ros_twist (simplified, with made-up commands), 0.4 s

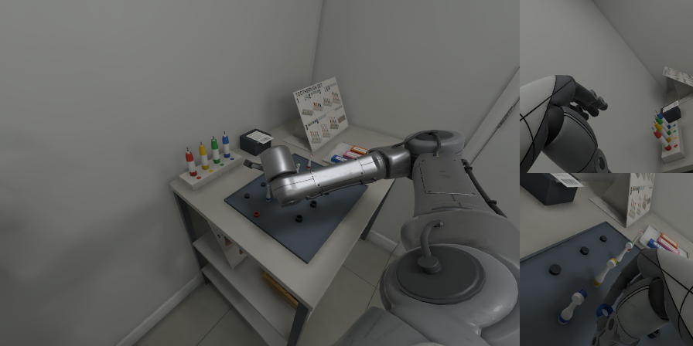R 545 -389 64, 10 2 -99, 47 -88 3, 6, tips 17 35 122, 18 68 123, 7 47 74, -11 45 66. L 561 225 369, 42 -51 -75, -44 61 -66, 104, tips 9 10 133, 25 -112 135, 6 -113 135, -11 -113 131. Base. Head -32 37. Camera 129 -47 551, 67 -42 -61, -53 -85 0

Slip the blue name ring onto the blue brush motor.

right_twist: {linear: {x: 0.099, y: 0.011, z: 0.102}, angular: {x: 0.00, y: 0.00, z: 0.39}}
right_gripper: {position: 0.000}
right_thumb: {thumb_x: 0.000, thumb_y: 0.000, thumb_z: 0.000}
right_index: {index_x: 0.000, index_y: 0.000, index_z: 0.000}
right_middle: {middle_x: 0.000, middle_y: 0.000, middle_z: 0.000}
right_ring: {ring_x: 0.000, ring_y: 0.000, ring_z: 0.000}
left_twist: {linear: {x: 0.000, y: 0.000, z: 0.000}, angular: {x: 0.00, y: 0.00, z: 0.00}}
left_gripper: {position: 0.104}
left_thumb: {thumb_x: 0.000, thumb_y: 0.000, thumb_z: 0.000}
left_index: {index_x: 0.000, index_y: 0.000, index_z: 0.000}
left_middle: {middle_x: 0.000, middle_y: 0.000, middle_z: 0.000}
left_ring: {ring_x: 0.000, ring_y: 0.000, ring_z: 0.000}
cmd_vel: {linear: {x: 0.000, y: 0.000}, angular: {z: 0.000}}
head: {pan: 0.00, tilt: 0.00}
